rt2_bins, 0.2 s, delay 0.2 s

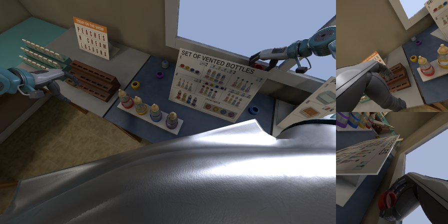R 423 -576 201, 14 -16 -98, 77 64 0, 47, tips 15 12 124, 21 74 125, 4 74 125. L 458 299 254, -1 0 -100, -94 34 1, 68, tips 15 -5 125, 22 -88 126, 4 -88 125. Base. Camera 96 -15 645, 41 -10 -91, -25 -97 0

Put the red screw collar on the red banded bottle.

0 129 144 164 129 129 131 171 128 128 128 128 128 128 128 128 128 128 128 128 128 128 128 73 128 128 128 128 128 128 128 128 128 128 128 128
